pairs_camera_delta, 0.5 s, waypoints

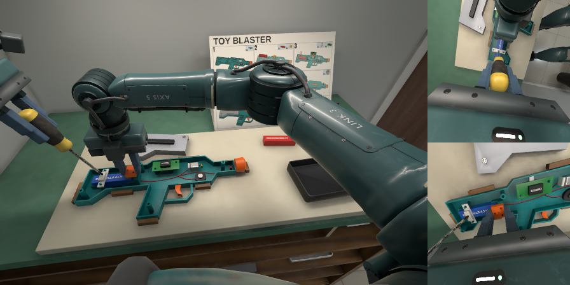R -202 64 498, -1 73 68, 99 -8 9, 24. L -327 -23 395, 34 65 68, 13 69 -72, 29. Base. Head -19 43. Camera 459, 0 -73 -68

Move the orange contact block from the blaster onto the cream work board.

R: position x=+0 y=-4 z=-3 rotation rx=+0.0 ry=-0.1 rz=-0.7 grip=-24 | L: position x=+1 y=+3 z=+3 rotation rx=-0.3 ry=-0.2 rz=+0.2 grip=-28 | base forward=+1 left=+0 turn_left=+0.1 | head pan=+0.3 tilt=-0.1
